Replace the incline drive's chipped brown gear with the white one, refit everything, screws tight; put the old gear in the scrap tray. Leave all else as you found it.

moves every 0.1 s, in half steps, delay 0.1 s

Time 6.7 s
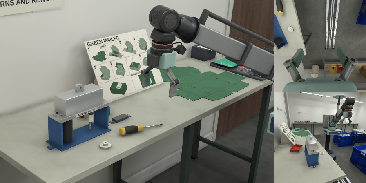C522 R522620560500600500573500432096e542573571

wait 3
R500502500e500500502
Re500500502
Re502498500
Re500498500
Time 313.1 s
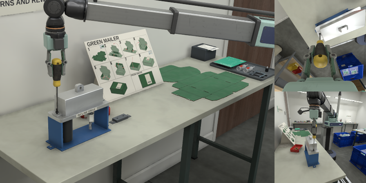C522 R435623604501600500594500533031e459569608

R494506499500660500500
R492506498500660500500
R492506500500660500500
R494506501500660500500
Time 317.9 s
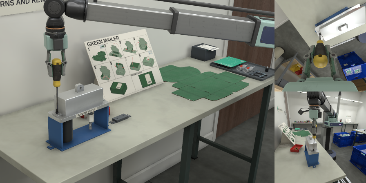C522 R435623604500600500596500528031e459569608

R492506498500658500500
R492506498500660500500
R494506501500660502500
R494506501500660502500
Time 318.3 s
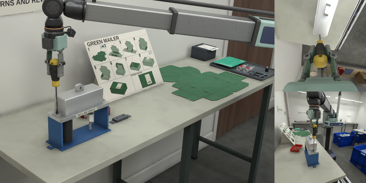C522 R434623604501600500584499445031e458569607

R495506503500658502500
R495506505500658500500
R495506505500658500500
R497506505500660500500
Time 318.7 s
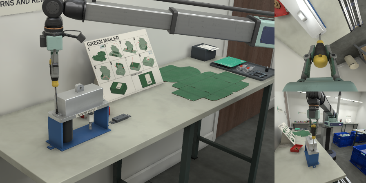C522 R433623604500600500512500401031e458569608

R499506506502660500500
R499506506502660500500
R501506504500658500500
R501506504500658500500
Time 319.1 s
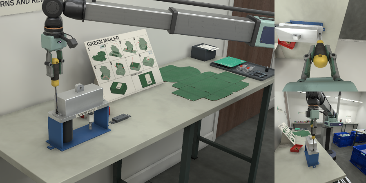C522 R433623605500600500432500427031e457569608

R503506505500658500500
R504506503500660500500
R504506501500660500500
R504506501500652500500
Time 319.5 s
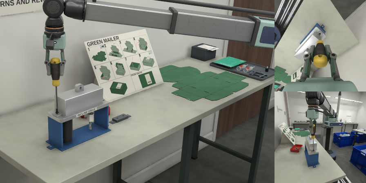C522 R434623606500600500400500505031e458569609

R502506498502610500500
R500506498502564500500
hold
hold
